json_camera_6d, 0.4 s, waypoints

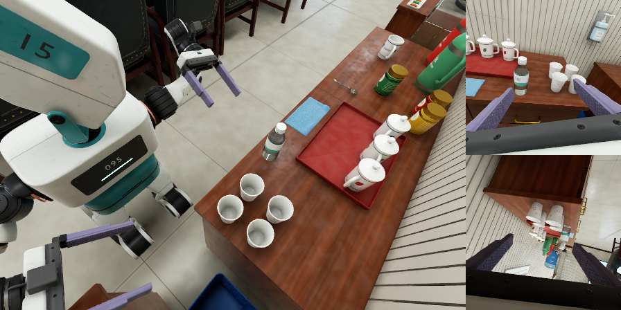R -200 206 450, 79 -9 60, -50 -67 55, 128. L -29 -187 703, 59 81 -1, -60 42 -68, 128. Camera 1513, 8 -52 -85
{"right": {"position": [-0.200, 0.206, 0.450], "rotation": [-0.353, 0.737, 0.576, -0.497, -0.669, 0.552], "gripper": 0.128}, "left": {"position": [-0.029, -0.187, 0.703], "rotation": [0.547, -0.411, -0.730, -0.596, 0.421, -0.684], "gripper": 0.128}}

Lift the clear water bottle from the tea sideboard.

{"right": {"position": [-0.196, 0.188, 0.453], "rotation": [-0.592, 0.488, 0.642, -0.336, -0.873, 0.353], "gripper": 0.088}, "left": {"position": [-0.017, -0.180, 0.707], "rotation": [0.546, -0.382, -0.746, -0.599, 0.445, -0.666], "gripper": 0.088}}
